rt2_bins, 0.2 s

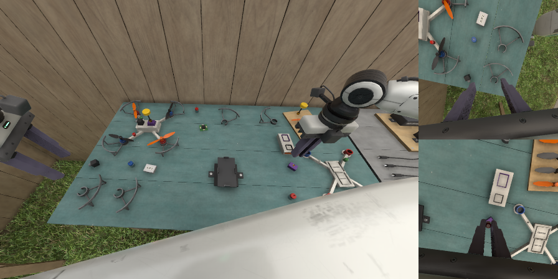R 321 -386 86, 0 1 -100, -18 -98 -1, 13. L 410 350 162, 0 0 -100, -100 -10 0, 60. Base. Camera 142 -17 515, 58 -14 -80, -23 -97 0

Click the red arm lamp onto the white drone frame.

0 120 86 129 128 128 101 254 128 128 128 128 128 128 135 128 128 128
